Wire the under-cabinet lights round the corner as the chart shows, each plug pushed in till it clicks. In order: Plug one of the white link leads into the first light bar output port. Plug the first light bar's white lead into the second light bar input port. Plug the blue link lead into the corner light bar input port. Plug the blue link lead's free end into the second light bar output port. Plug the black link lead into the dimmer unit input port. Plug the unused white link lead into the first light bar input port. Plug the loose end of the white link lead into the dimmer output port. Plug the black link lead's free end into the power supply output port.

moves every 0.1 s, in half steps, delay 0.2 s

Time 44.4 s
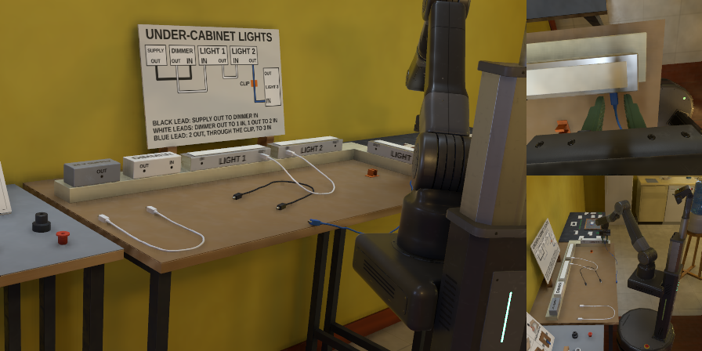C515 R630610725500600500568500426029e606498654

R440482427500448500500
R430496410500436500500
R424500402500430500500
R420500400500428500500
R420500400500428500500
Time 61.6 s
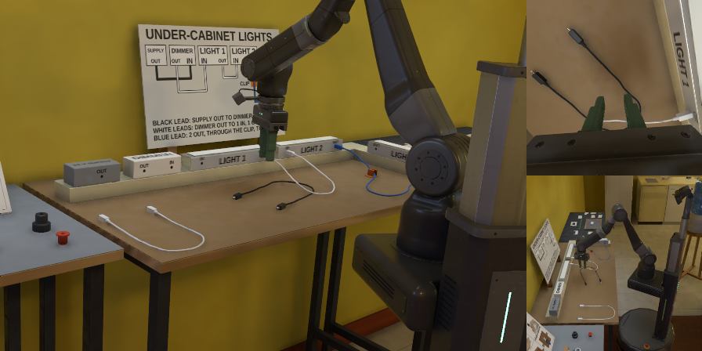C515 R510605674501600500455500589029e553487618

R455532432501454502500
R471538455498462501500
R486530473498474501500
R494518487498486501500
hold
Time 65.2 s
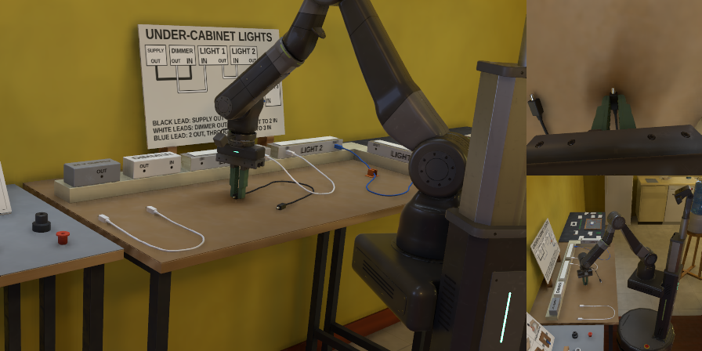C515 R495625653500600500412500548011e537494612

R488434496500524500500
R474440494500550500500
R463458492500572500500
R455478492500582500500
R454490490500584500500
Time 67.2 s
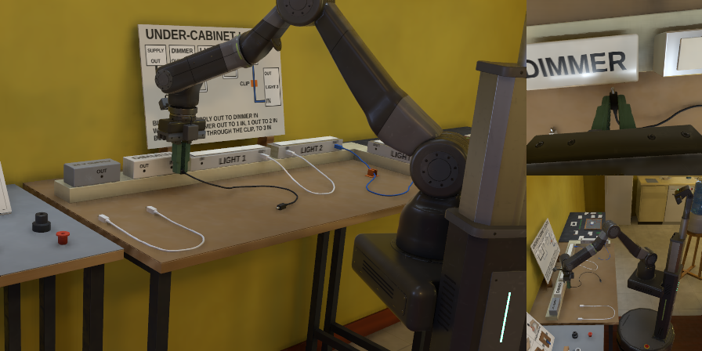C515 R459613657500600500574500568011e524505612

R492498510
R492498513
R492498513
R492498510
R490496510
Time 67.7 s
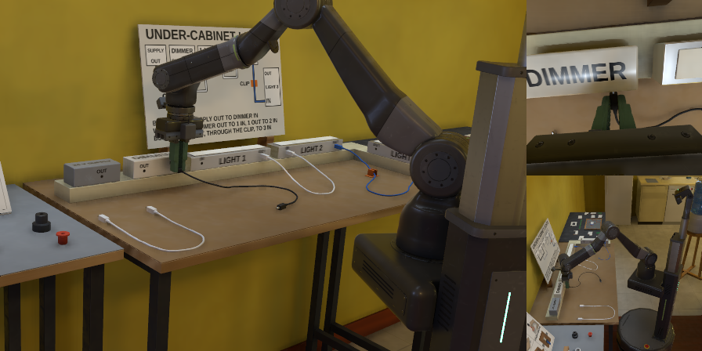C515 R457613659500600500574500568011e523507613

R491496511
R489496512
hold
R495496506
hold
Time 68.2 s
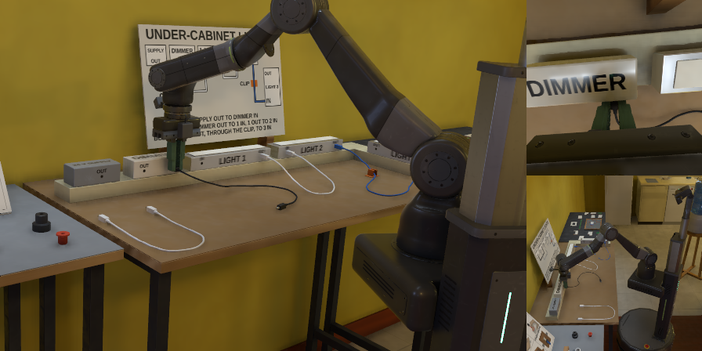C515 R455613661501600499574500568011e521510615

R495496506502500503500
hold
R498496501
R502498496
hold
R503496498
R503496498
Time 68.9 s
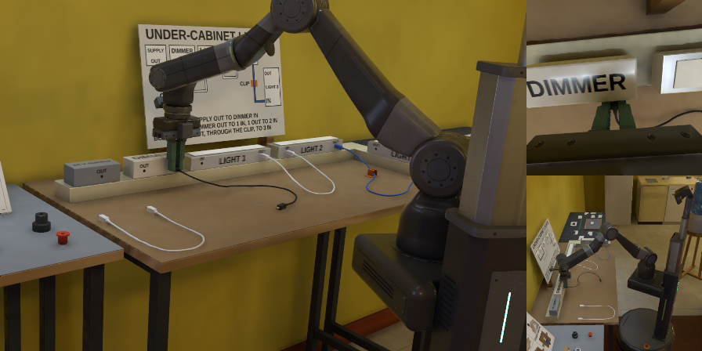C515 R455613661500600500574500567011e521509615

hold
R503496498500500500518
hold
hold
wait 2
R503488498
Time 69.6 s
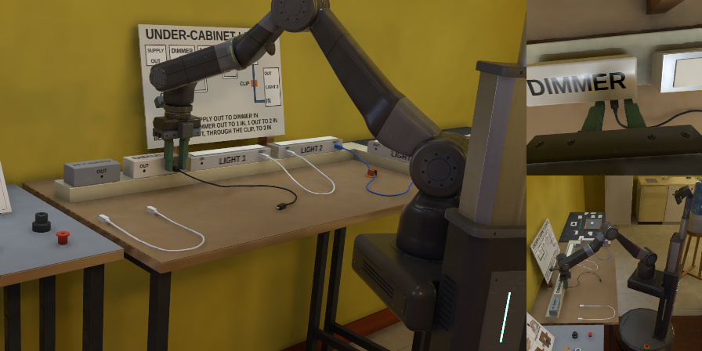C515 R456613661500600500574500567029e522509614

R503474493
R503460481
R499456464500498500500
R492470432500494500500
R482492405500490500500
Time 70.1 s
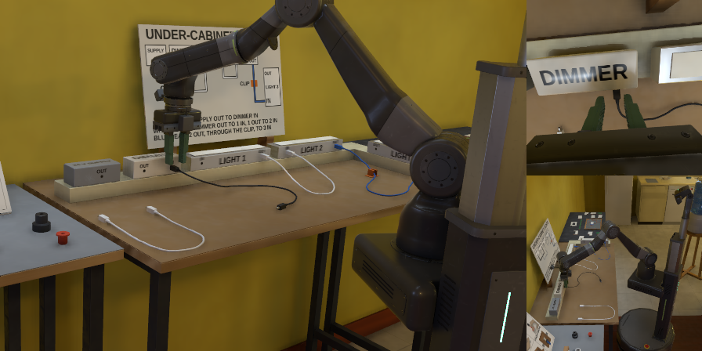C515 R456607658500600500574500568029e524506613

R479502390500488500500
R479504386500488500500
R479506386500488500500
R481512392498488501500
R484526411498488501500
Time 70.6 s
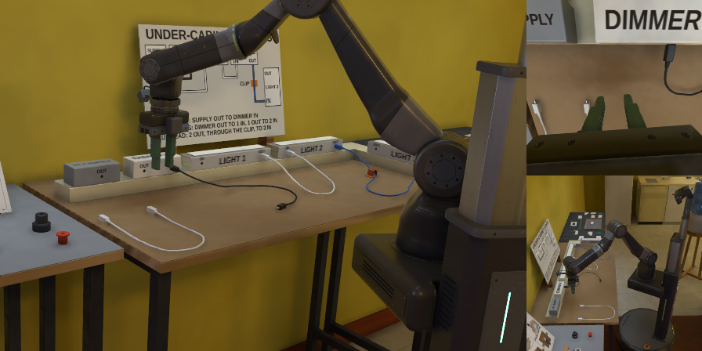C515 R450606631500600500567500574029e524501599

R488538433500488500500
R493536459500490500500
R498524480498494501500
R500512493
hold
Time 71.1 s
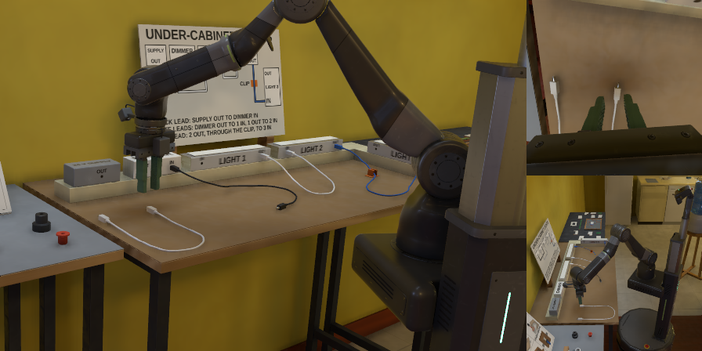C515 R446613612500600500559500581029e520503589

hold
R503498500
hold
R506506501500508500500
R511516502500518500500
R514530502500526500500
R514538502500530500500
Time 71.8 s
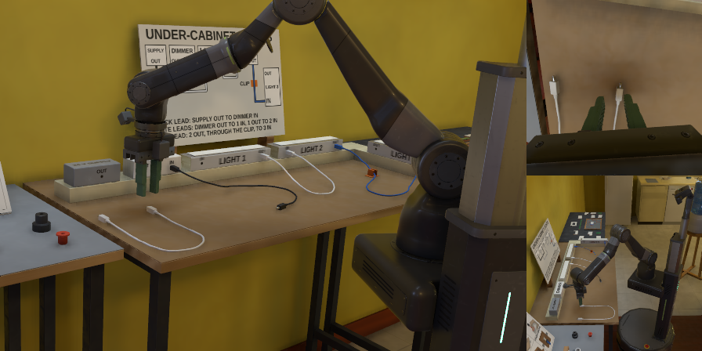C515 R446615612500600500560500580029e519504589

R511538502500520500500
R506528501
R503514500
hold
hold
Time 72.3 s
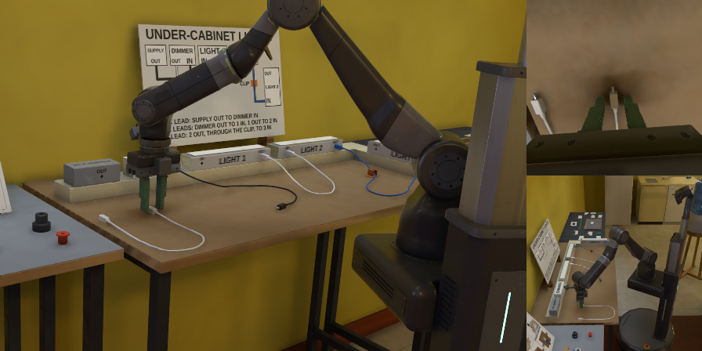C515 R449624612500600500574500567029e517507589

hold
R502498499500500500471
hold
hold
hold
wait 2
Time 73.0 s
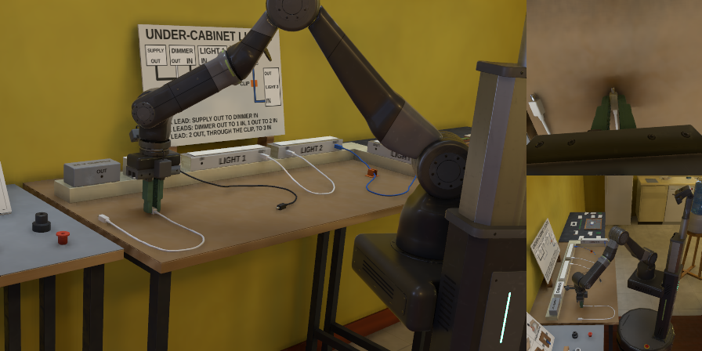C515 R449625612500600500574500567011e517507589

R503492500
R503480500
R504458502
R507432507
R517428520
R526444533
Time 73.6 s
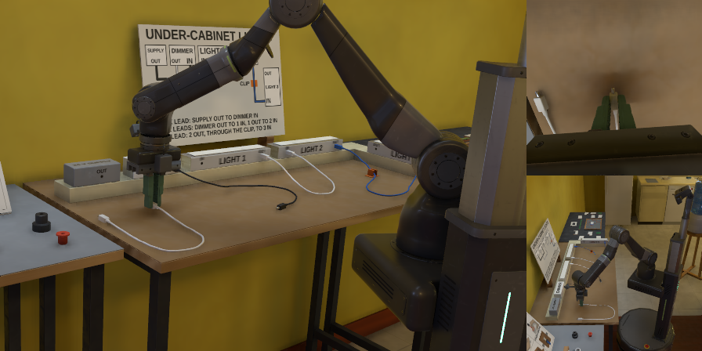C515 R449620613500600500574500567011e519505589

R529464538
R527480535
R531490542
R541490559
R557492578
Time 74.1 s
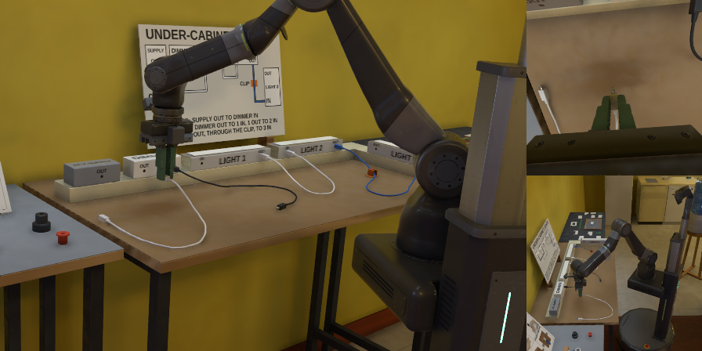C515 R455608621500600499574500567011e527497593

R567498592
R571502599
R573504601
R567506600
R556510598
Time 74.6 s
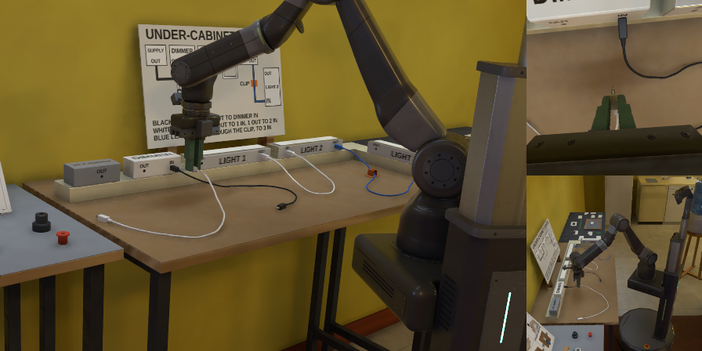C515 R470607642500600499574501567011e534494603

R529514590
R497520576
R480520555
R480516534
R487506516
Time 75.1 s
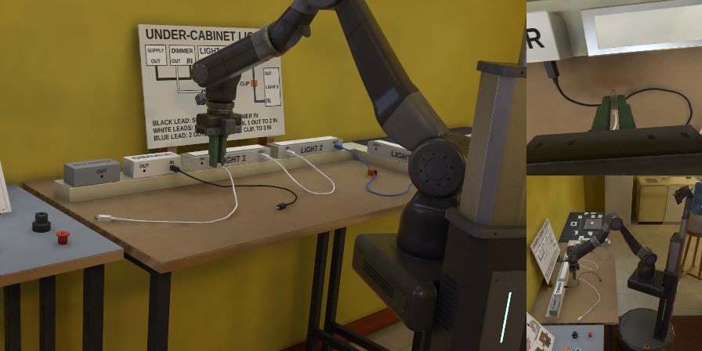C515 R480610668500600499574501567011e535498617

R495500506
R500498500
hold
hold
hold
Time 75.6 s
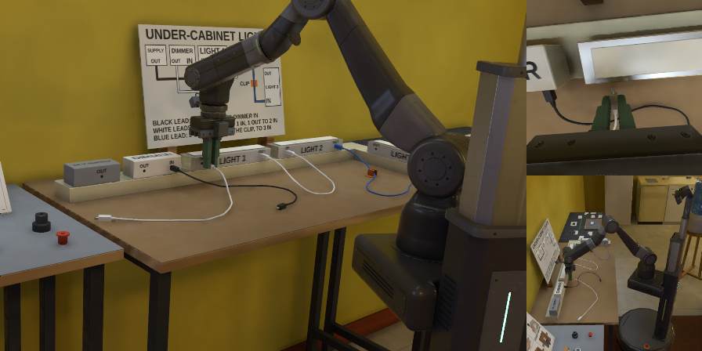C515 R476613673500600500574500567011e532502621

R499498506
R494498512
R490500514
R491498511
R492498510
R491498511501500502500
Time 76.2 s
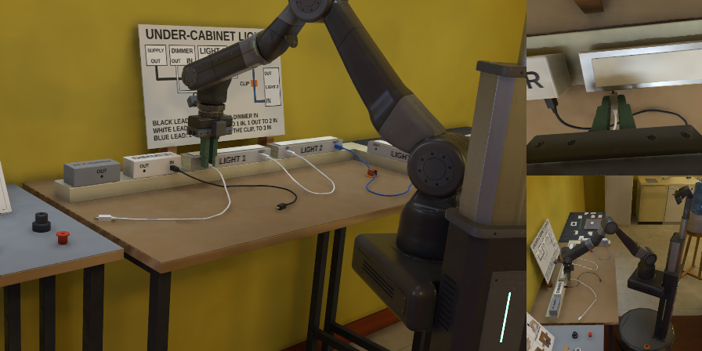C515 R474613675500600499574500567011e531503622

R489498512
R489498512
hold
R495498506
hold
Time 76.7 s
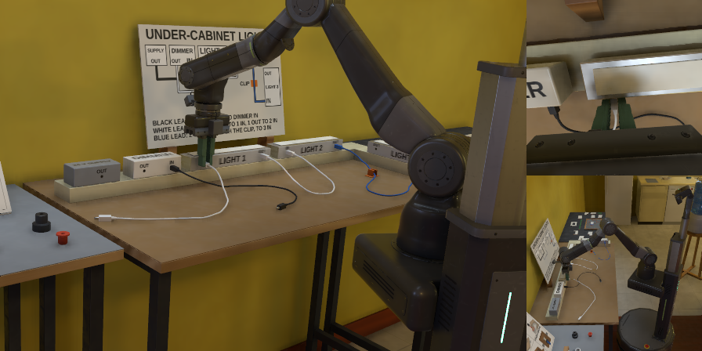C515 R473613677501600499574500567011e529506623

hold
R498498501
R503498498
R505498497
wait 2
R503498498500500500518
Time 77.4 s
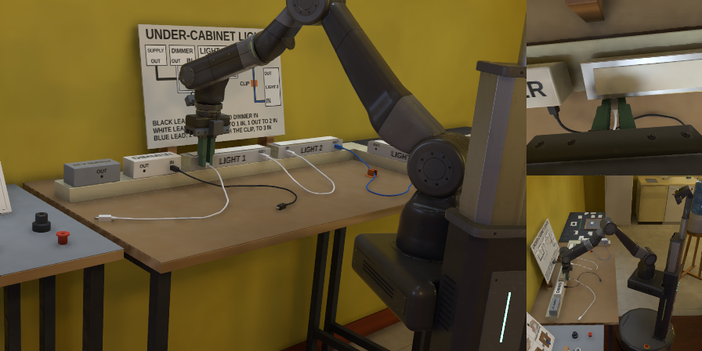C515 R473613677500600500574500567011e530505623

hold
hold
hold
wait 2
R503492498
R504480495
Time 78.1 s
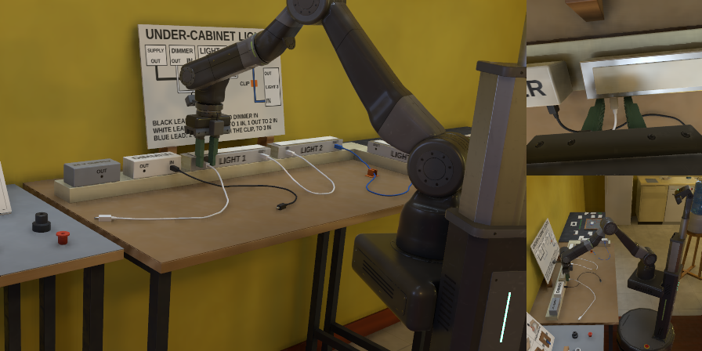C515 R473613677500600500574500567029e530505623

R501466487500498500500
R494456475500494500500
R482462454500488500500
R464480428500478500500
R449496409500472500500
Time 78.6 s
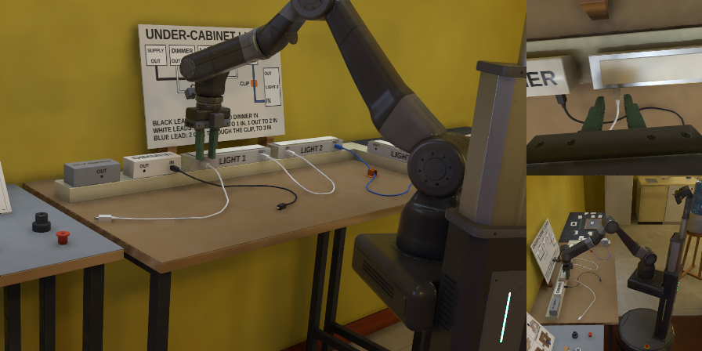C515 R473607674500600500573500569029e532501620

R443500401500470500500
R443500398500470500500
R443500398500468500500
R442502396500468500500
R442502396498468501500
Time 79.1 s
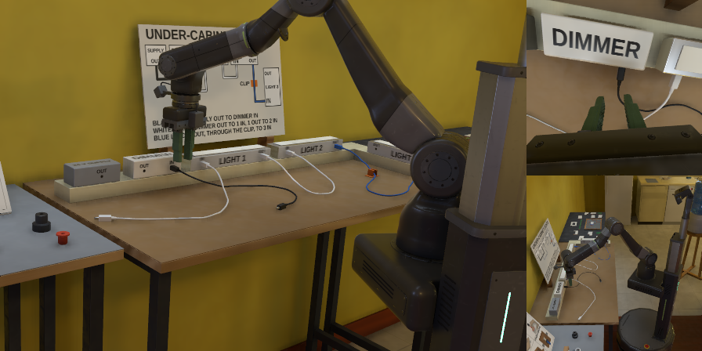C515 R459605651500600500553500585029e527500607

R442500396498470501500
R443500398500470500500
R443500398500468500500
R443502398498468501500
R442504399498468501500
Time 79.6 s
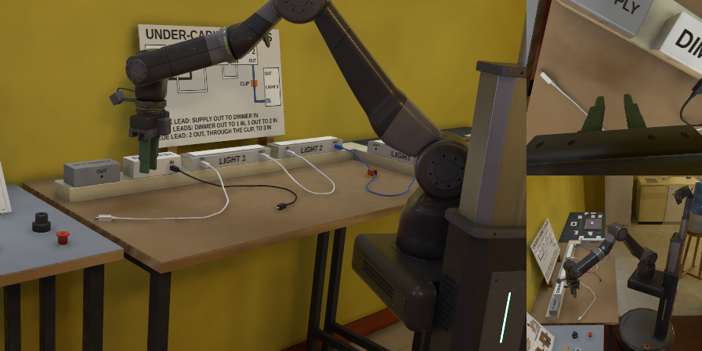C515 R443605622500600500526500597029e520504593

R444510402500466500500
R452520414500464500500
R464532435500462503500
R477536460500466503500
R488528479498476501500
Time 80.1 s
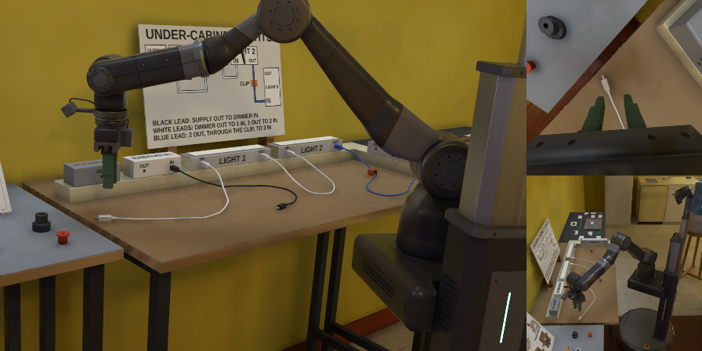C515 R427608596501600501494500600029e511513580

R496516491498488501500
R500506497
hold
R503498500500500500500
hold
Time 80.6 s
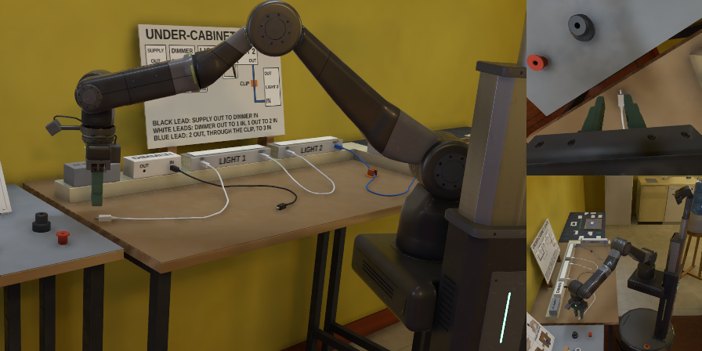C515 R423615589500600500475500597029e508518577

R505502504
R511512509500502500500
R518524515
R521534520500502500500
R520538518500502500500
R511532509500502500500
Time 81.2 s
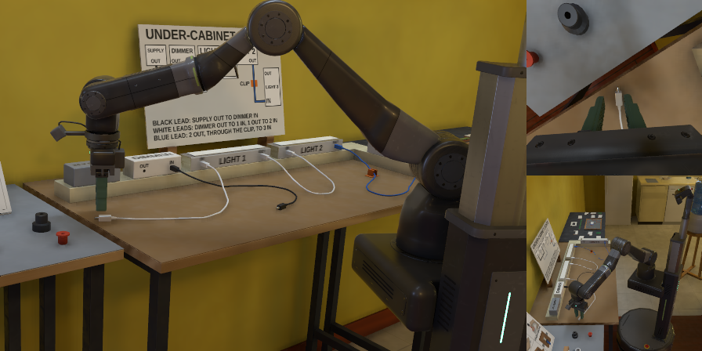C515 R426619592500600500476500597029e508518578

R503520500
R502508499
hold
hold
R501498502500500500471
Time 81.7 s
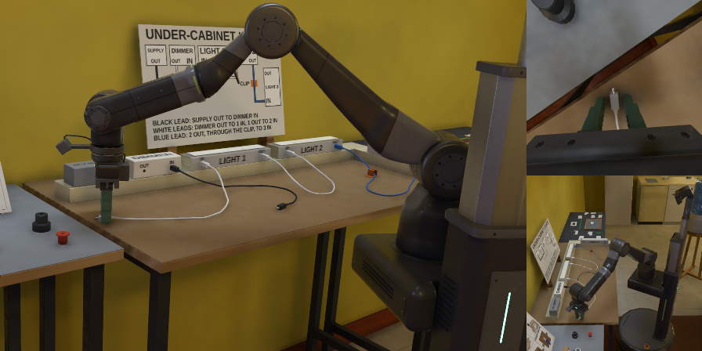C515 R428625593500600500477500597029e507520579

hold
hold
hold
hold
hold
R502492499
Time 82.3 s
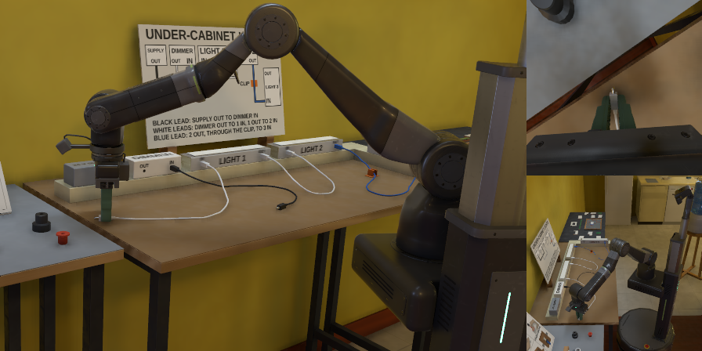C515 R427625594500600500477500597011e507520579

R502480499
R505456504500502500500
R510430510500506500500
R515426521500514500500
R523444533500524500500
R526468541500526500500
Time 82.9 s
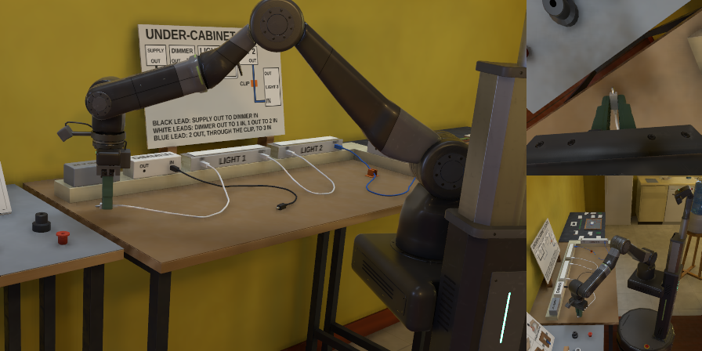C515 R428616595500600500479500598011e510515580

R524482537500522500500
R527490539500526500500
R536492555500538500500
R548494576500550500500
R560498593500560500500
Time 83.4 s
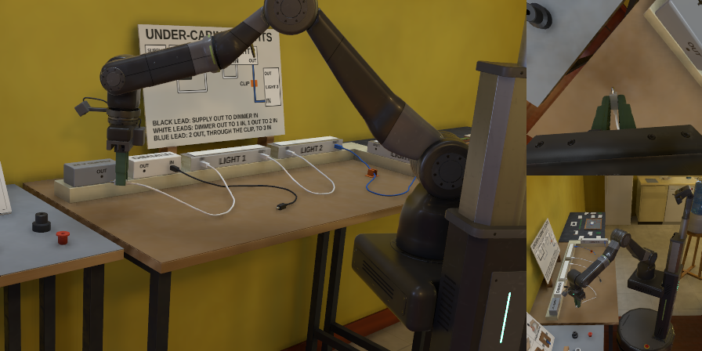C515 R434607604500600500502500600011e516508585

R560504600500564500500
R549510602500564500500
R525516595502556499500
R493522578502544499500
R477522555502530499500
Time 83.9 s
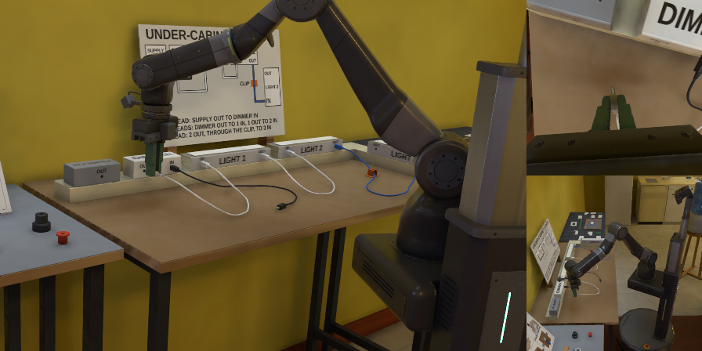C515 R448608629500600499554501584011e522503597

R480516534500516500500
R488506518501508502500
hold
R500498500
hold
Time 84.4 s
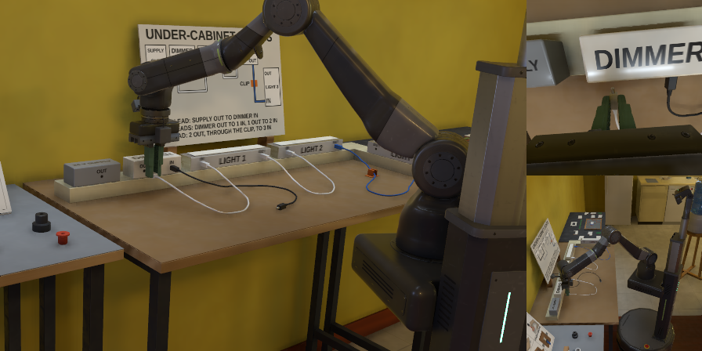C515 R444613643501600500574500567011e517510605

hold
R496498505
R494496512
R492498513
R491498511
R491498511
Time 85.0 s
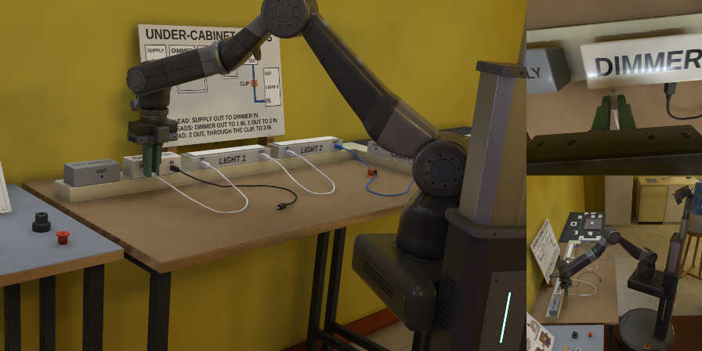C515 R443613645500600500574500567011e516512606

R491498511
R488498511
R488498511
R490498510
hold
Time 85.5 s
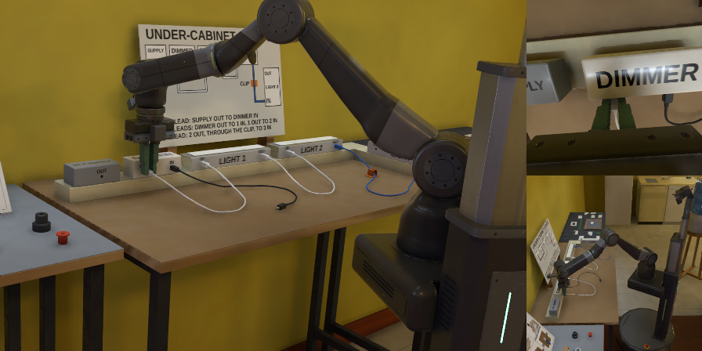C515 R441613647501600500574499567011e514515607

hold
R498498501
R502498496
hold
R502498496
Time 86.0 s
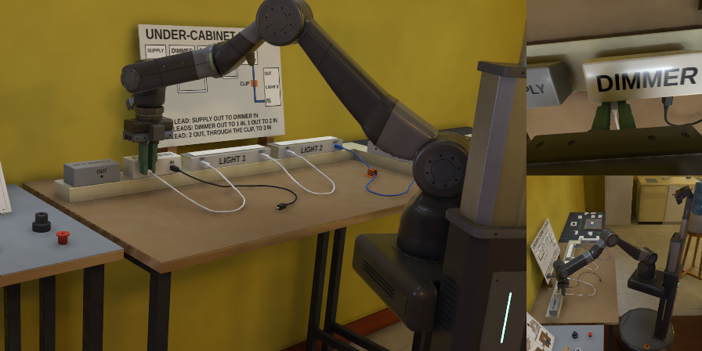C515 R441613648501600500574499567011e514515608

hold
hold
R502498496498500501518
hold
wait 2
R503498498
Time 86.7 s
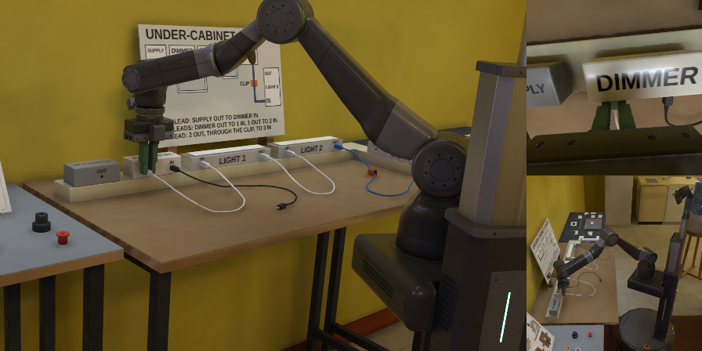C515 R441613648500600500574500567011e514514607

hold
R504490499
R505478497
R515466494500494500500
R533456492500482500500
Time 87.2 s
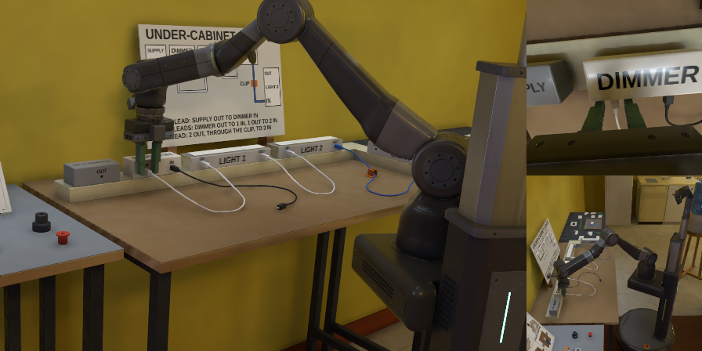C515 R441612647500600500574500567029e515514607

R562462488501466502500
R593482486501448502500
R613496484500434500500
R623500485499426498500
R627502482500424497500
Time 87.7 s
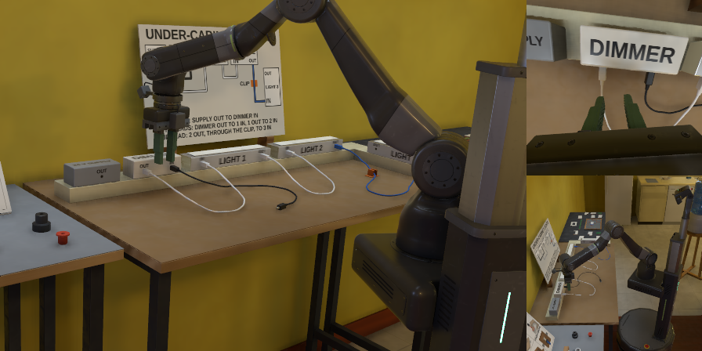C515 R454605645499600500555500584029e525501605

R627502482502424499500
R628502484500424500500
R628500484500424500500
R626504485502424499500
R623508485500424497500
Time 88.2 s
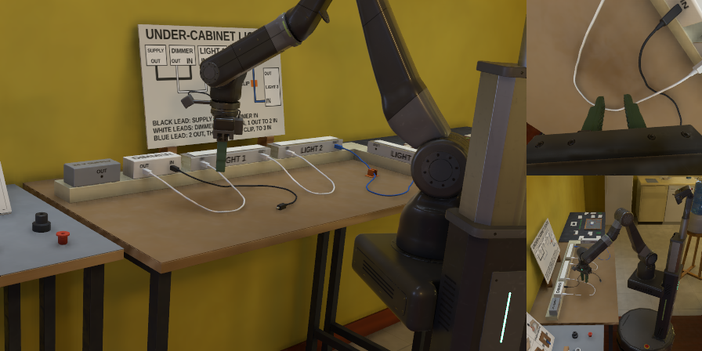C515 R488605641499600500487500599029e545486601

R607518486499430498500
R581534490500440500500
R554538494502454499500
R532530497500470497500
R516518499500484500500
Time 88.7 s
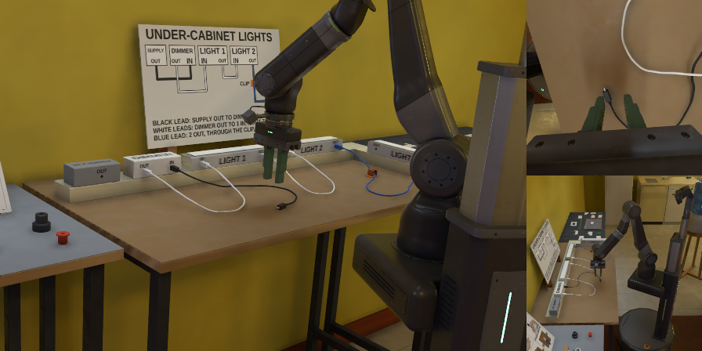C515 R517610637499600500428499570029e560478599

R506508498500494500500
hold
hold
hold
R504508502500498500500
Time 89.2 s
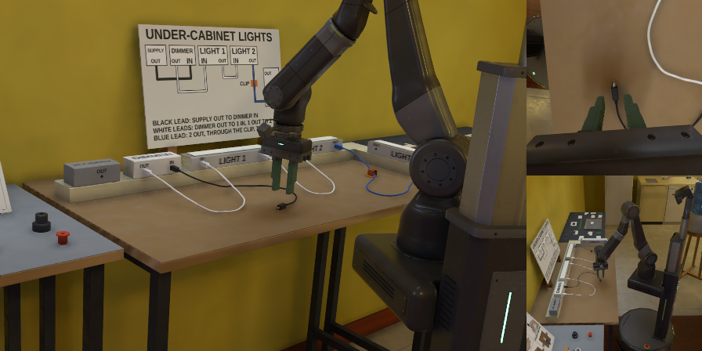C515 R521615637500600500419500558029e558479600

R505520504
R503534505500498500500
R503540505500498500500
R503534505
R504524502
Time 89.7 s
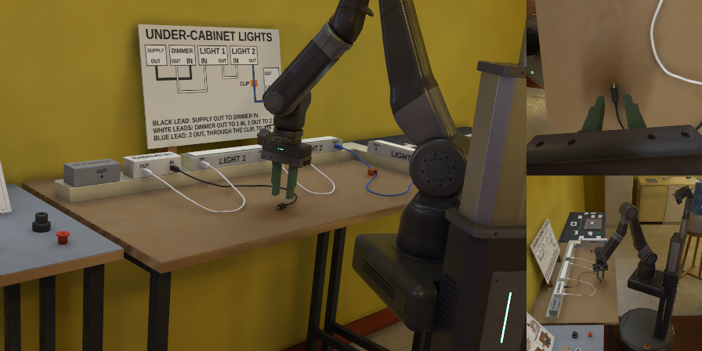C515 R522619637500600500418500557029e555481603

R503512498
hold
hold
hold
R503500500500498500471
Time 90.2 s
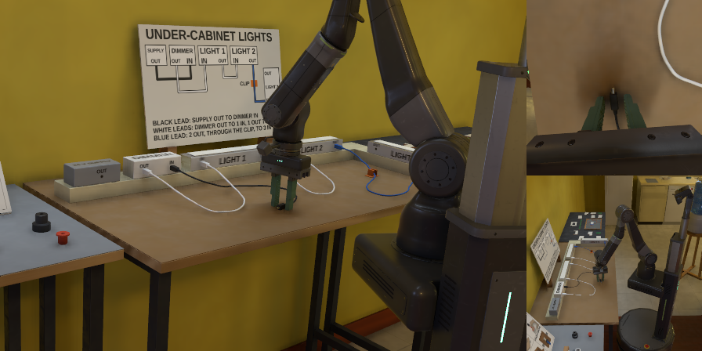C515 R522625638500600500417500556029e550484605

hold
hold
hold
hold
hold
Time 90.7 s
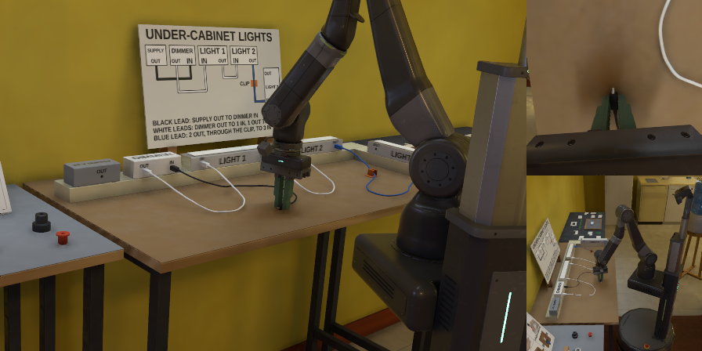C515 R522625638500600500417500556011e550484605

R502492499
R500480500
R500458497500502500500
R497434492500504500500
R489428481500508500500
R479444466500514500500
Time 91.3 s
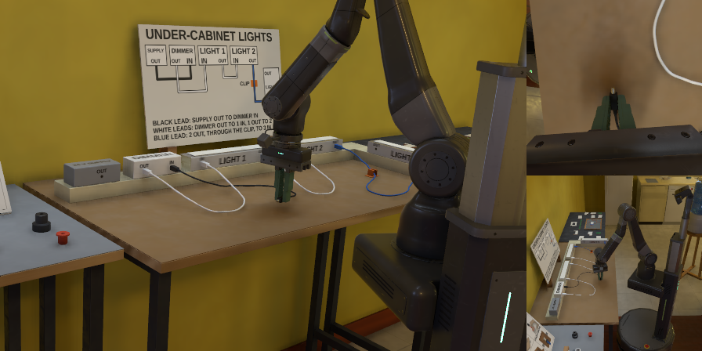C515 R522619638500600500418500557011e554482603

R475464461498516501500
R478482464498514501500
R477492460500516500500
R467496445500522500500
R453502426498528501500
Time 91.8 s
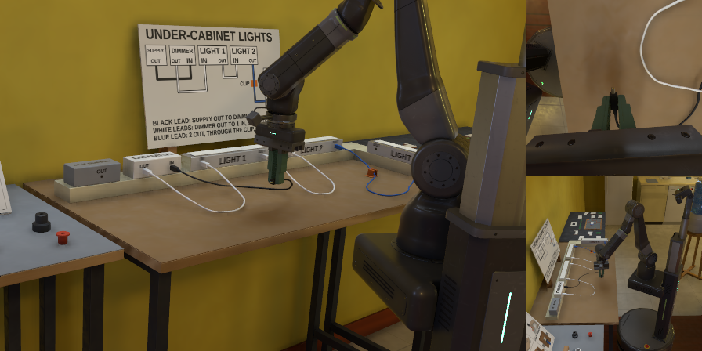C515 R516608629500600500425500567011e563477595

R441514412498534501500
R434520405500538500500
R430520403500540500500
R423516407498542501500
R417512412498542501500
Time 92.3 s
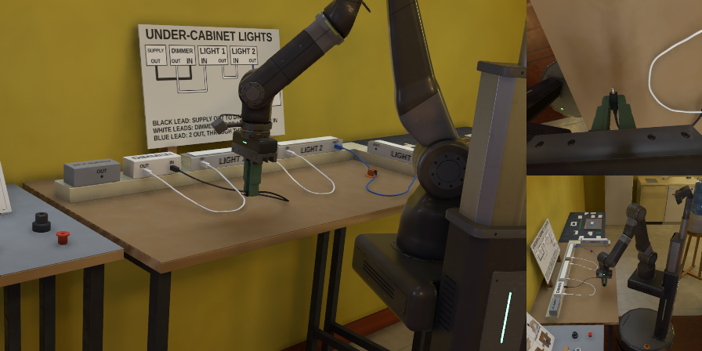C515 R501610606501600501449500586011e555479586

R411508418498540501500
R406504422500540503500
R400500433500544503500
R394498450498546501500
R391494483498550501500
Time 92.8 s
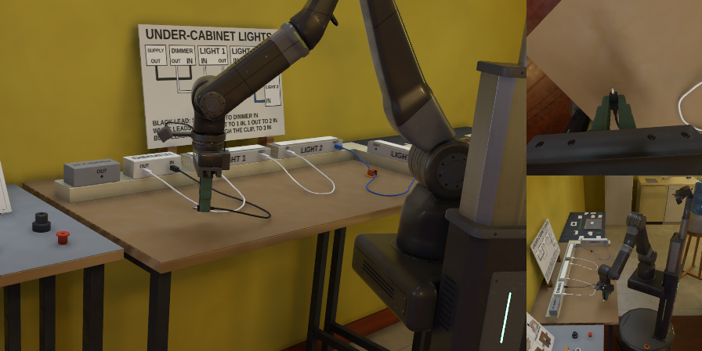C515 R477613583500600501486499599011e541486575

R395492527498552501500
R406490565498550501500
R422488591498546501500
R432486601501542502500
R436486603501540502500
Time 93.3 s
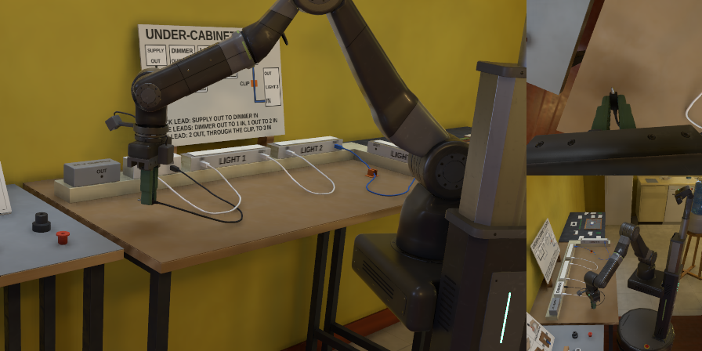C515 R449611588501600500532500595011e525498575

R437492598501538502500
R441500590501534502500
R446506577500530500500
R451512563500526500500
R462516546501520502500
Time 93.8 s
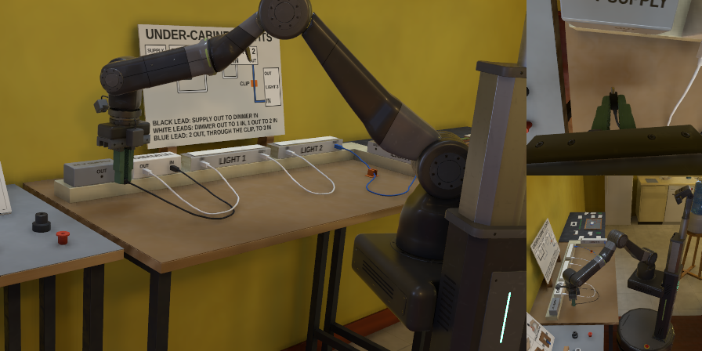C515 R431609614500600500563500577011e513511589

R475514530501514502500
R487506516501508502500
hold
hold
R502498499
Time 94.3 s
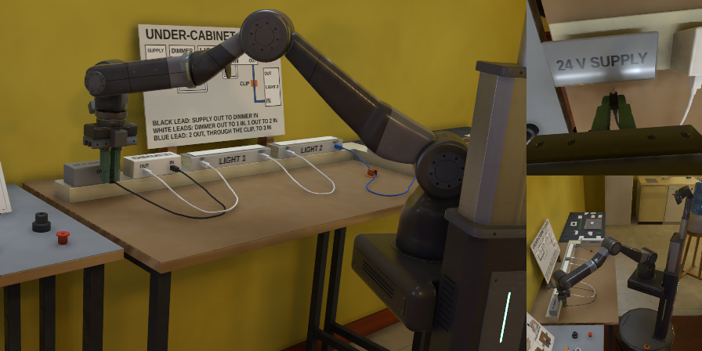C515 R423613624500600500574500567011e506523595

hold
R500500503
R495500511
R493500515
R492498513
R492498510
